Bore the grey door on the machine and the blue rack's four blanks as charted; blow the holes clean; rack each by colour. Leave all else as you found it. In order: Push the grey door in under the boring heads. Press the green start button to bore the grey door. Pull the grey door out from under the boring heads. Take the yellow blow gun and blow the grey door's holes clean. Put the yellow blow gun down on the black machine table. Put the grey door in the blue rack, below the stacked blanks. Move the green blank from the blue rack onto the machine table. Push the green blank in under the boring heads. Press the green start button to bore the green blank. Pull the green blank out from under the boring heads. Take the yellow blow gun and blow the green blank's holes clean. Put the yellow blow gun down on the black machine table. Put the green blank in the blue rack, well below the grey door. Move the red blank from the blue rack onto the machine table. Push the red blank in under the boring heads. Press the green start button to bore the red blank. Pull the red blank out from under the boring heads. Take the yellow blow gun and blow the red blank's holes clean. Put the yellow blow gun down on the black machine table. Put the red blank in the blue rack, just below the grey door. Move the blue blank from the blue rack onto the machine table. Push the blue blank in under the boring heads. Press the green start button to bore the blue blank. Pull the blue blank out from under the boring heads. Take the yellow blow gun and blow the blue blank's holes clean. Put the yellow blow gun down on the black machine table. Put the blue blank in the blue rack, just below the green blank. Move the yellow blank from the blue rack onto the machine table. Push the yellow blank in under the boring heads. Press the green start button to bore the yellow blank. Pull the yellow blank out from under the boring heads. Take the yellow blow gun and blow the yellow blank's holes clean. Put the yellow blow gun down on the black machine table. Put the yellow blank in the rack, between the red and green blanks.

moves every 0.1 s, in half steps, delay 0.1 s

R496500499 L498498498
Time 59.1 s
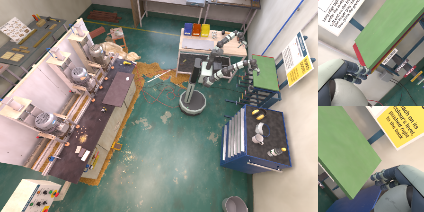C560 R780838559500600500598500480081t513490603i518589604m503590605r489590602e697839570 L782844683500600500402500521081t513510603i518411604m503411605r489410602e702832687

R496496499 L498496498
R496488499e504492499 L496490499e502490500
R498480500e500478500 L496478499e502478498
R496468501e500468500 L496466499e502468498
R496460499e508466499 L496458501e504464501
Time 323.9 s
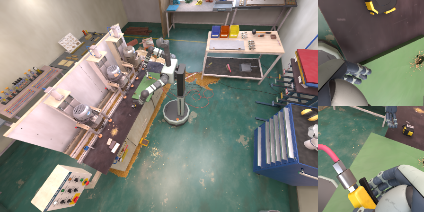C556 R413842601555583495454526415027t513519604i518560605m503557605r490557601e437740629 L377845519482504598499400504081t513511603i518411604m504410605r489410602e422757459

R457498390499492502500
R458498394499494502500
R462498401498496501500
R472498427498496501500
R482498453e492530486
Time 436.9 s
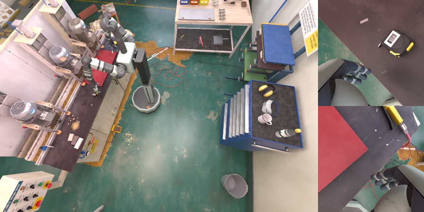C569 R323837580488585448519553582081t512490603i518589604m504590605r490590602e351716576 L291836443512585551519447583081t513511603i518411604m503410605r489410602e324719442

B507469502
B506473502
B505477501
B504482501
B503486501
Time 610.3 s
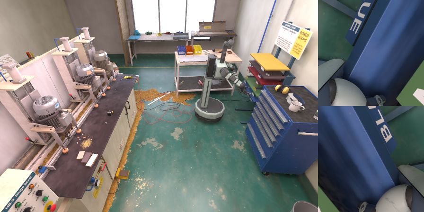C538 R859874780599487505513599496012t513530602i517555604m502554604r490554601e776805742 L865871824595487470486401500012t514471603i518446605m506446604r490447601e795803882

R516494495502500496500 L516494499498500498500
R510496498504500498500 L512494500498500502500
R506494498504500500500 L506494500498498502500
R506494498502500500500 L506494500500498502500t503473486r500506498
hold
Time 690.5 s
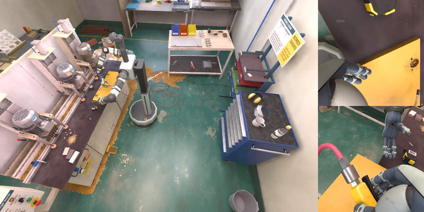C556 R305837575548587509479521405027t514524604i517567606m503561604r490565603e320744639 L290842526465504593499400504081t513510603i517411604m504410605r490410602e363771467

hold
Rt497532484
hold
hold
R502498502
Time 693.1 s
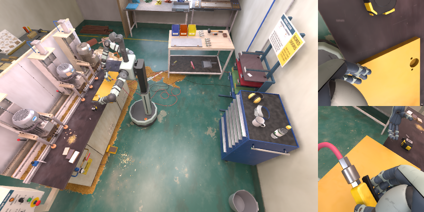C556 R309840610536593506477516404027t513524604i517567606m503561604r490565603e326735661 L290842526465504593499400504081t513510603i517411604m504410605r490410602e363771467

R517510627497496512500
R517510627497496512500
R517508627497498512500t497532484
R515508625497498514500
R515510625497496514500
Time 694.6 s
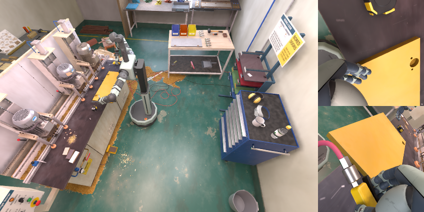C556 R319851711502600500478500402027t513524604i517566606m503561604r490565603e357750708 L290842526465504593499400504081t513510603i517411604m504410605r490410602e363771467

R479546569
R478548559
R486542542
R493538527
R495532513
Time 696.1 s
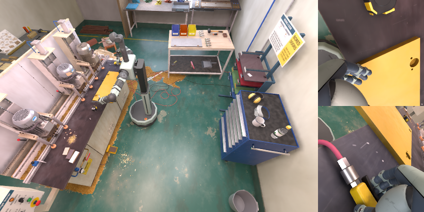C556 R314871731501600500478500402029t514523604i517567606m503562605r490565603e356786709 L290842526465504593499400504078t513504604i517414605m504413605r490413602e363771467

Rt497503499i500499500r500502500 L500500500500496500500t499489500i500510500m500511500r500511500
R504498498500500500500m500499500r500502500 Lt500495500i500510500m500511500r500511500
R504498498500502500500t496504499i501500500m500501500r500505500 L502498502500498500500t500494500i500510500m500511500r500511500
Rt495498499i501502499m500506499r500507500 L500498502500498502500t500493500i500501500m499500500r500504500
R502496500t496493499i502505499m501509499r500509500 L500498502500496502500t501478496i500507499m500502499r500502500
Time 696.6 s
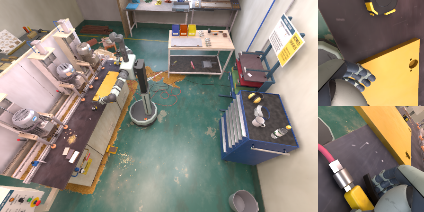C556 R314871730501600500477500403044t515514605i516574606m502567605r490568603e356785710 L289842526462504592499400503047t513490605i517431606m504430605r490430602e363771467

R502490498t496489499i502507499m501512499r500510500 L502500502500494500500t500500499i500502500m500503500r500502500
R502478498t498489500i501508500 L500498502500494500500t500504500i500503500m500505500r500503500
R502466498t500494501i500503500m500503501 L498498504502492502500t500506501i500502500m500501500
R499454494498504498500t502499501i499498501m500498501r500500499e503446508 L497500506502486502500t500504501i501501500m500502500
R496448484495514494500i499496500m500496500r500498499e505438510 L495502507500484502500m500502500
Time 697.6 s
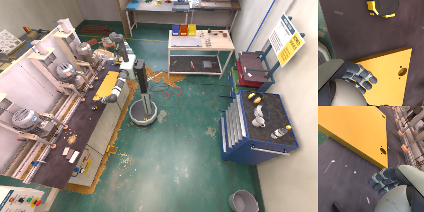C556 R310856720514598489443499418063t512502605i518578605m503577605r490577602e360765713 L285842530443501582501400501038t513486605i518436605m503435605r490434602e364773466

R475480432483576470500 L493500511500482502500
R475478430481578470500 L493500511502482502500
R475478432479576470500 L493500509502482504500
R477482438475576472500 L493500511500480504500
R480486446471574477500 L493500511500480502500
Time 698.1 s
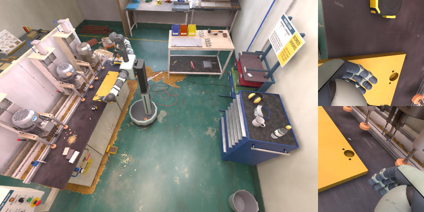C556 R302850700522588458404513475062t512502605i518577605m503577605r490577602e369760715 L282843532430498571502400500038t513486605i518436605m503435605r490434602e359771468

R483488452466572480500 L493500511500482502500
R483490456462572482500 L493500511502482502500
R485492455460574484500 L493500511502482502500
R485492455458574486500 L493502511500482502500
R487492453458572486500 L493502511500482502500
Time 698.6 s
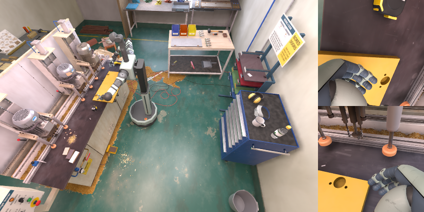C556 R296847685496566425413534535062t512502605i518577605m503577605r490577602e378766718 L280843535418496557504400499038t513486605i518436605m503435605r490434602e351770470

R487492453458572484500 L491500511500482502500
R487494455456570487500 L491500509500482504500
R489496457453570489500 L491500509502482504500
R490498463449568493500 L493500509502484502500
R491502469445564498500 L493500511500486502500
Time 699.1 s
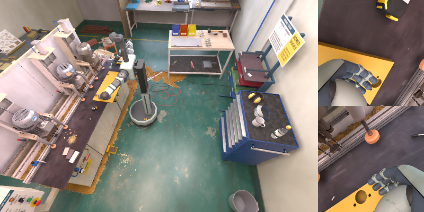C556 R291844673449537423454564561062t512502605i518577605m503577605r490577602e378768718 L276844538409494542506400499038t513486605i518436605m503435605r490434602e342772475

R491504471442562500500 L493500511500484502500
R489504473442562502500 L495500509502484502500
R489502471442562504500 L493500509502484502500
R489502469442560504500 L493500511500486502500
R489502469442558504500 L493500509500486502500
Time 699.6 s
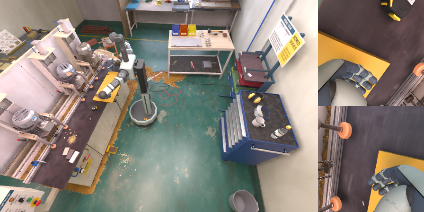C556 R286844666410503456485591537062t512502605i518577605m503577605r490577602e365772715 L274844540404493528507400499038t513486605i518436605m503435605r490434602e335774480

R489500473448552503500 L495500507500486502500
R494500481462540502500 L497500506500490502500
R497498486476526501500 L500500504500494502500
R499498494488514501500 L502498502
R502500498496504500500
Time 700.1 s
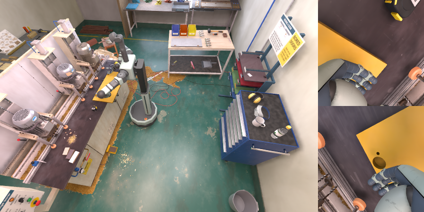C556 R283844661400491499491600502062t512502605i518577605m503577605r490577602e353780709 L272844541402491518509400499038t513486605i518436605m503435605r490434602e330777484

hold
hold
R502498502 B499500500
B493501498
B482503495
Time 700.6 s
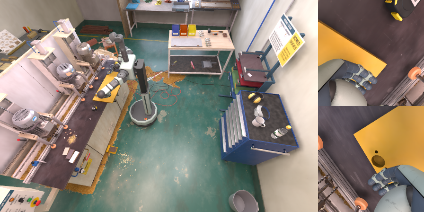C556 R283844661400491501491600500062t512502605i518577605m503577605r490577602e353780709 L272844542402491518509400499038t513486605i518436605m503435605r490434602e330777485

B470505492
B458506490
B449508487
B443509485
B438510484
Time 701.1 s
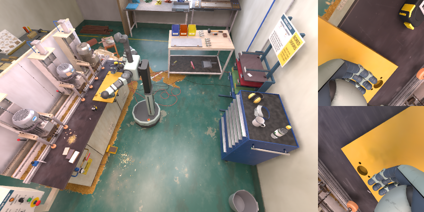C556 R303844661400491504491600501062t512502605i518577605m503577605r490577602e374780706 L288844541403491521509400499038t513486605i518436605m503435605r490434602e344777482

B438510484
B440510484
B445509485
B451508487
B460506490
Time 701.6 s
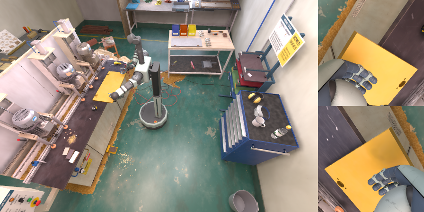C556 R340844657401491510491600501062t512502605i518577605m503577605r490577602e413780698 L318844539404491527509400498038t513486605i518436605m503435605r490434602e369777477

B472504493
B484502496
hold
hold
hold
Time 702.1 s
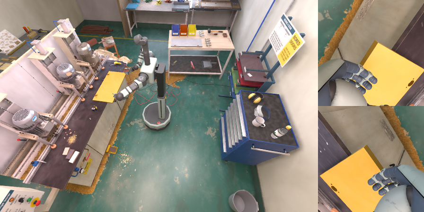C556 R355844655401491512491600502062t512502605i518577605m503577605r490577602e429780694 L331844538405491529509400498038t513486605i518436605m503435605r490434602e380777475

hold
hold
hold
hold
hold
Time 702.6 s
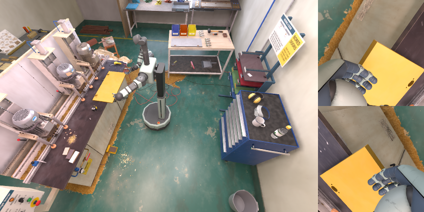C556 R354844656401491512491600502062t512502605i518577605m503577605r490577602e429780695 L330844538405491529509400498038t513486605i518436605m503435605r490434602e380777475

hold
hold
R503508486t500502500i500497500m500497500r500497500 L507506511
R501518472500498500500t500506500i500494500m500494500r500493500 L513518527500502500500
R497536450500496500500t500509500i500491500m500491500r500490500 L519534548
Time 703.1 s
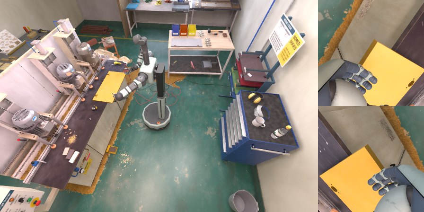C556 R354845655401491512491600502061t512502605i518576605m503576605r490576602e428781694 L330845539405491529509400498038t513486605i518436605m503435605r490434602e379778476

R493548432500494500500t500510500i500495500m500495500r500495500 L523544568500504500500
R492558420500492498500t500504500i500495500m500495500r500495500 L527552582498504498500
R491560416500494498500t500504500i500496500m500496500 L529554583498504498500
R493560414500494500500t500504500m500498500 L533556583500504500500
R493558416502492500500t501519496i500489498m500495499 L531554581500504500500
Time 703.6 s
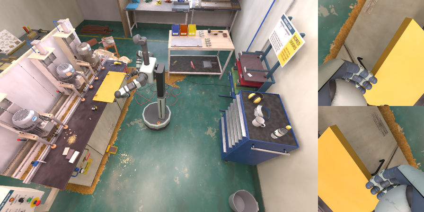C556 R352857639401492507492600501043t513512605i518567605m503567605r490567602e413794681 L335856555406492532508400499038t513486605i518436605m503435605r490434602e370791495

R487550431502494498500t500501500i500499500m500499500 L520546572500504500500
R478540446500496498500 L504538558
R467526469 L482524540500502498500
R457512492500498500500 L462512524
R448504505t500498500i500501500 L449504513
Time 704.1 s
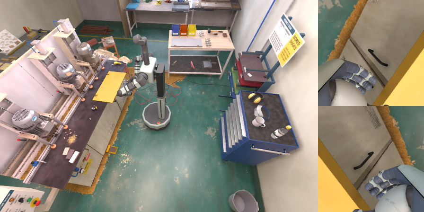C556 R346871620400493502493600501036t513516604i518564605m503565605r490566602e406805667 L337869576407493535507400498038t513486605i518436605m503435605r490434602e371804509

R445500510 L445500510
R447498512 L447500508
R451498511 L450500507
R457498509 L458498506500500502500
R464498506500500504500 L467498508500500504500
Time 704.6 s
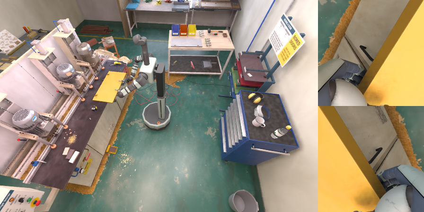C556 R331872622400493502493600501038t512514604i518565605m503565605r490566602e406805667 L323870579407493535507400499038t513486605i518436605m503435605r490434602e373806507

R476500505501500508500 L476500505501500508500
R484500504503500510500 L482502504501500510500
R490500501503500510500 L490500503501500510500
R492502501501500508500 L496500502503502508500
hold
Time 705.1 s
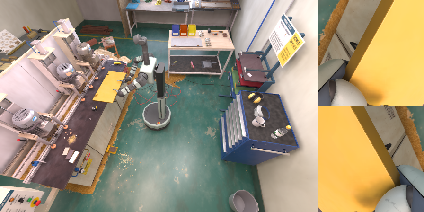C556 R324872623401487502487599503039t512513604i518565605m503565605r490566602e404806663 L316870581407486535514401498038t513486605i518436605m503435605r490434602e372807511

hold
Rt501502500 L498500500
hold
R498502500500500504500t500501500i500498500m500499500r500498500 Li500502500m500502500r500502500
Ri500495500m500495500r500495500 Li500505500m500505500r500505500
Ri500495500 Lr500505500
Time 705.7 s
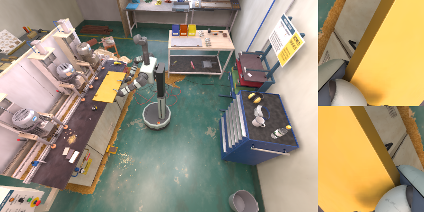C556 R324871623401486502486599503039t513513604i518564605m503564605r490565602e404807663 L316870581408485536515401497038t513486605i518436605m503436605r490435602e373807512

Ri500495500m500495500r500495500 Li500505500m500505500r500505500
Ri500495500m500495500r500495500 Li500505500m500505500r500506500
Ri500495500m500495500r500495500 Li500505500m500505500r500506500
Ri500495500m500495500r500495500 Li500506500m500505500r500506500
Rt501509499i500495499m500498499r500494500 Li500501500m500505500r500506500
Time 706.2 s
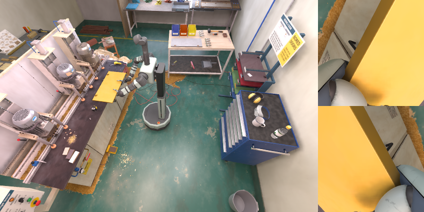C556 R324872623401486502486599503032t513513604i518557606m503557605r490557602e404807663 L316870581408485536515401497030t513487605i518443606m503444605r490444602e372807512

R498502500t502527493i500487495m500494497r500495499 Lt501482496i499509497m500504498
Rt504540484i499478490m500489495r500494498 Lt503465489i499518493m500508496r500505498
Rt504536483i499475488m501487494r501491497 Lt505458480i499525488m501512494r501509497
R498498500499500510500t503526487 L500496500500500504500t504471486i499525488m501513494r501510496
R498496500501498512500 L500494498503500508500t504470484i499528487m501516493
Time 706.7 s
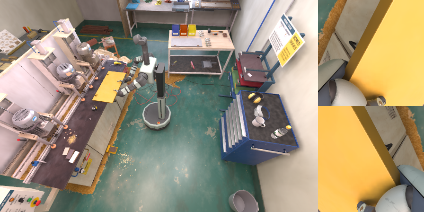C556 R324872623401487502487599503013t513529601i517554604m503554604r489554602e404806663 L316870581408485536515401497013t513472602i518446605m503446605r490447603e372807512

R498486500501498514500 L498484500503500512500
R498472500500500516500r501491497 L498470500503500512500
R500448500498502516500 L498446500505500512500
R504424500 L500424500
R504412500 L502412500505502508500
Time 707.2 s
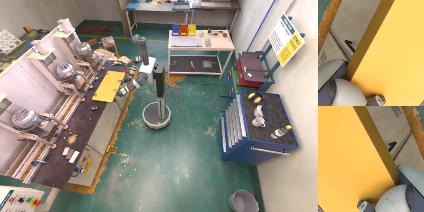C556 R323868623402483501483598505013t514530601i517556605m504556604r490555602e404805664 L315866581408482536519402498012t513471602i517446605m505446605r490447603e371805511

R502414500499502510500 L500414500
R500434500t502523489 L496434500
R500458500 L498458500505502506500
R500476500 L498476500
L500486500
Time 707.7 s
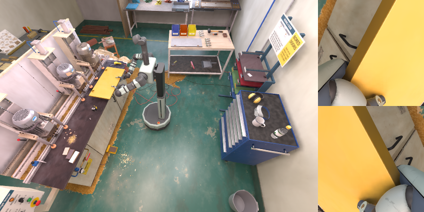C556 R323851623402481503481598505013t514530601i517556605m504556604r490555602e404796670 L315849581409481537520402498012t513471602i517446605m505446605r490447603e369796504

R504492500
Lt503471485i499529486
hold
B498497505
B494491514
B490483525
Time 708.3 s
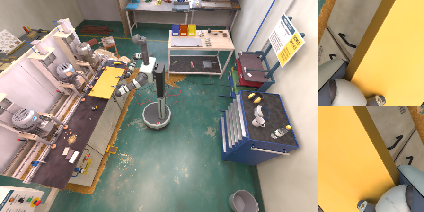C556 R323850623402481503481598505013t513530601i517555605m504556604r490555602e404796671 L314848580409481537520402497012t513471602i518446606m505446605r490447603e370795504

B486476534
Rt502522489r500489495 B482470542
B479465551
B477460559
B475456564
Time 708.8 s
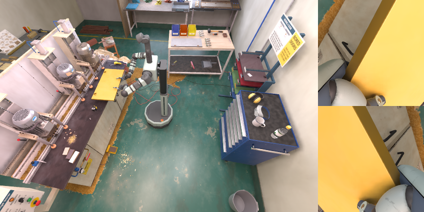C556 R328850615402481489480598502013t513530601i517556605m504556604r489555602e401796674 L325848571405481524520402500012t513471602i518446606m505446605r490447603e391795503

B473452569
B472448575
Rt501522490i500474488m499486494r502490496 Lt503472486m499517492r501511495 B471446578
B470445578
B469444580
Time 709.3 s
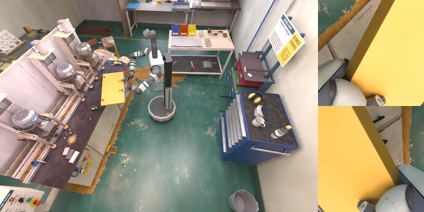C556 R340850601409481463481598497013t513530601i517555605m504556604r489555602e394796677 L349848558402481497519402505012t513471602i518446606m504447605r490447602e430795510

B470445579
B471447576
B472449573
B474452568
B476457562
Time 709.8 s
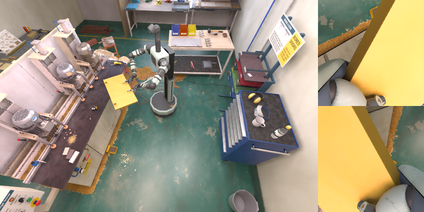C556 R355850592422481440482598492013t513530602i517555605m502555604r490555602e386796679 L375848553406481471517402511012t513472602i518447606m501447605r490448602e469796531

Lt502472486i498529485m503516493r501510496 B478462556
B481468547
B484474539
Rt501521490 B488480530
B492486520
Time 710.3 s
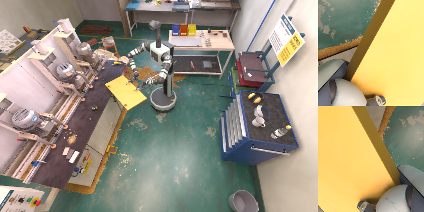C556 R369850587438481424485598488013t513530602i517555605m502555604r490555602e381796680 L397848554415481451514402514012t513472602i518447606m502447605r490448602e492796550

B496493510
B499499504
B499501505
B499501510
Lt501473487m502517492 B498502516
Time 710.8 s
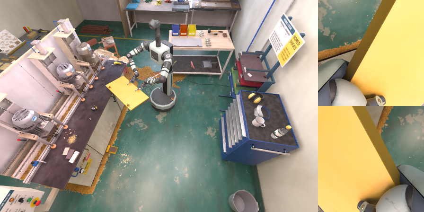C556 R371850585441481421485598487013t513530602i517555605m502555604r490555601e380796679 L401848554417481447513402514012t513472602i518447606m502447605r490448602e496796555

B497502520
Rt500520491 B496503526
B496503531
B495504535
B494504540
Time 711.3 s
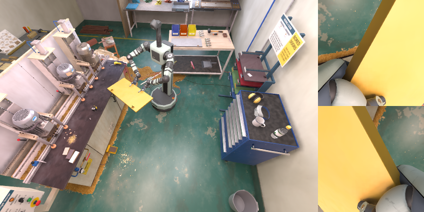C556 R380850577447481417486598486013t513530602i517555605m502555604r490555601e382796669 L412848548422481441512402515012t513472602i518447605m507447605r490448602e509795555

B494505545
B494505549
B493506553
B492506557
B491506560
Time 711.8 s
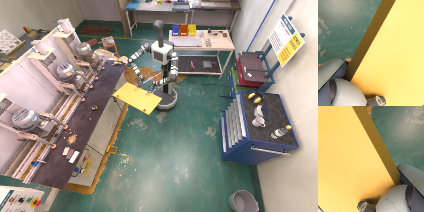C556 R405850557464481409489598484013t513530602i517555605m502555604r490555601e388796649 L442848535434481427509402517012t513472603i518447605m507447605r490448602e533795560

Lt502473487m497518491 B491507564
B491507567
B490507571
Lm504516492 B489508574
B489508576
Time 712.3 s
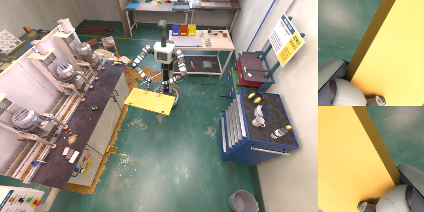C556 R442850540487481403493598481013t513530602i517555605m502555604r490555601e403796625 L483848527454481413504402519012t513472603i518447605m499447605r490448602e565795574

B489508578
B489508580
B489509582
B488509584
B488508585
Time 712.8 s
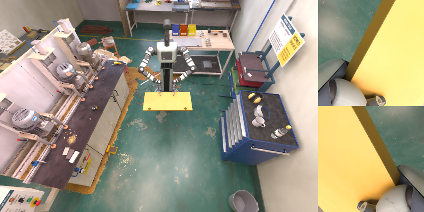C556 R491850531517481403499598480013t513530602i517555605m502555604r490555601e428796601 L534848531482481403498402520012t513472603i518447605m500447605r490448602e599795600

B488508586
B488509586
B488509587
B488509585
Lt501473487i498529484m504517491 B488509585
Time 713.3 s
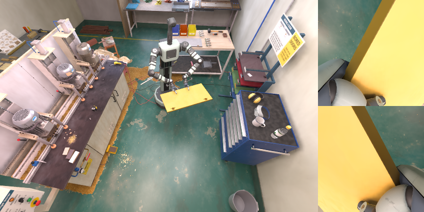C556 R539850537544481412505598481013t512530602i517555605m502555604r490555601e462796585 L581848550511481402493402518012t513472603i518447605m500447605r490448602e624795639

L498492504492500501500 B488509584
B488508583
L496490502 B488508583
B489508580
B489508577
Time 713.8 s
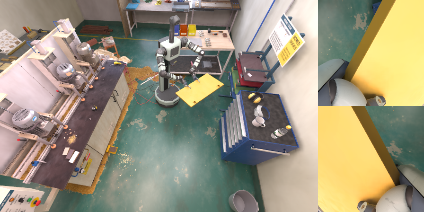C556 R592850563572481433511598484013t512530602i517555605m502555604r490555601e500796580 L626848589544481413487402515012t513472603i518447605m508447605r490448602e635795683

B490508575
B490508572
Lt502472487 B490507571
B491507567
B491507564
